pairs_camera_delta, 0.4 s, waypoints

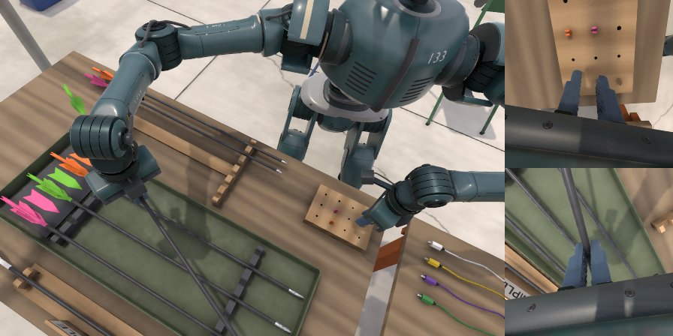R -236 58 580, -8 49 87, 77 -52 37, 7. L 276 123 684, -23 43 87, 71 -54 45, 20. Base. Camera 1517, 9 -49 -87

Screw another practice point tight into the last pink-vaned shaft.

R: position x=+12 y=+52 z=+24 rotation rx=+1.6 ry=-10.4 rz=-18.8 grip=-7 | L: position x=+23 y=+7 z=+12 rotation rx=-0.8 ry=-1.9 rz=-20.1 grip=+1 | base forward=+0 left=+0 turn_left=+0.0
